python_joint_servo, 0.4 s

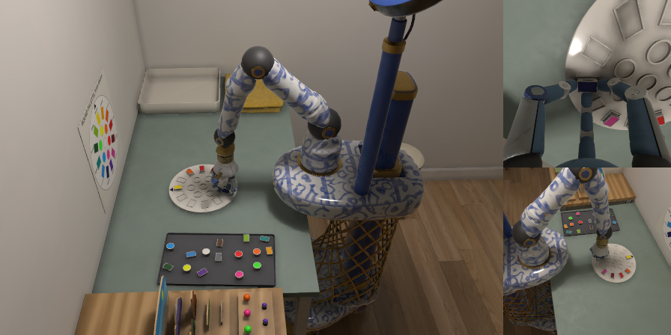R joints -9 36 -12 131 29 15 25, 399 -11 30, 0 1 -100, 57 -82 0, 23, tips 0 -26 146, 22 13 146, -7 3 146. Torso joints 575. Base. Camera 347 1234 1262, -3 -74 -67, -100 4 0
arm.servo_j([-0.149, 0.636, -0.207, 2.279, 0.511, 0.266, 0.445])
arm.gripper.move(0.023)
arm.move_thumb(0.000, -0.026, 0.146)
arm.move_index(0.022, 0.013, 0.146)
arm.move_middle(-0.007, 0.003, 0.146)
torso.move(0.575)
base.move(0.000, 0.000, 0.000)

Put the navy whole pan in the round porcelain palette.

arm.servo_j([-0.148, 0.637, -0.206, 2.279, 0.512, 0.265, 0.444])
arm.gripper.move(0.042)
arm.move_thumb(0.000, -0.034, 0.146)
arm.move_index(0.033, 0.019, 0.146)
arm.move_middle(-0.021, 0.012, 0.146)
